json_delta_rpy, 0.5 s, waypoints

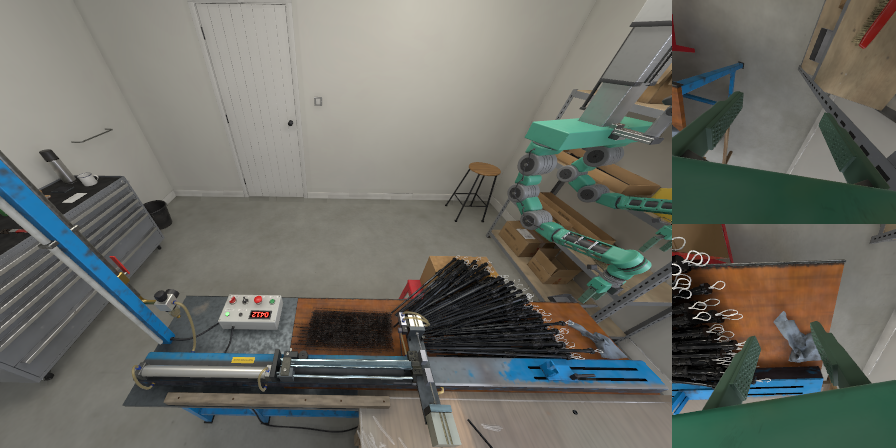R 544 -261 874, 6 0 -100, 4 100 0, 67. L 440 240 974, 0 0 -100, 20 98 0, 104. Base. Camera 804 -1528 1782, -74 20 -64, 25 97 1

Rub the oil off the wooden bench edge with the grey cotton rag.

{"right": {"position": {"x": -45.1, "y": 2.2, "z": 16.7}, "rotation": {"roll": 0.1, "pitch": 3.0, "yaw": 0.0}, "grip": 0.67}, "left": {"position": {"x": 0.1, "y": -0.1, "z": 0.0}, "rotation": {"roll": 0.0, "pitch": -0.1, "yaw": 0.0}}, "base": {"forward": -0.1, "left": 0.0, "turn_left": 0.0}}
